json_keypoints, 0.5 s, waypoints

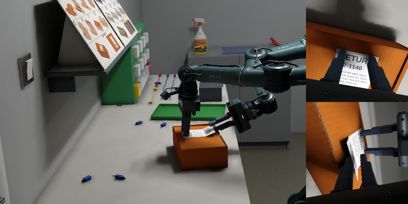R 542 163 98, 93 11 -35, 34 4 94, 14. L 643 174 91, 10 1 -99, 12 -99 0, 40. Base. Camera 655 1799 667, 6 -96 -28, -100 -4 -6
{"right": {"points": [430.5, 149.7, 139.4, 536.5, 161.9, 81.9, 548.2, 163.3, 113.8]}, "left": {"points": [631.0, 172.5, 210.4, 646.8, 144.1, 91.0, 639.8, 203.8, 91.0]}, "base": [0.0, 0.0, 0.000]}

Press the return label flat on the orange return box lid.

{"right": {"points": [406.1, 117.2, 164.3, 501.5, 128.3, 88.8, 522.8, 130.8, 130.7]}, "left": {"points": [631.0, 173.3, 205.5, 647.1, 144.7, 86.2, 640.1, 204.5, 86.1]}, "base": [-0.1, -0.1, 0.000]}
